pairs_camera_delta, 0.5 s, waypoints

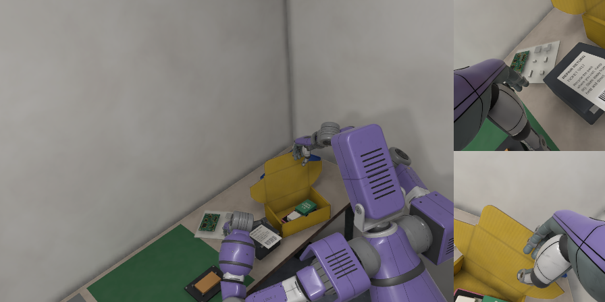R 292 36 1697, -4 78 63, -50 -56 66, 26, tips 15 26 124, 21 68 125, 4 68 125, -13 68 121. L 46 346 1616, 13 83 55, 41 46 -79, 96, tips 15 12 123, 21 -106 124, 4 -106 125, -13 -107 122. Base. Camera 1291, -13 -83 -55

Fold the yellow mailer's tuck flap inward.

R: position x=-27 y=-60 z=+37 rotation rx=+1.9 ry=+8.8 rz=-0.8 grip=-1 thumb thumb_x=+0 thumb_y=+0 thumb_z=+0 index index_x=-1 index_y=-1 index_z=+1 middle middle_x=+0 middle_y=+0 middle_z=+1 ring ring_x=+0 ring_y=+0 ring_z=+0 | L: position x=+0 y=+0 z=+0 | base forward=+0 left=+0 turn_left=+0.0
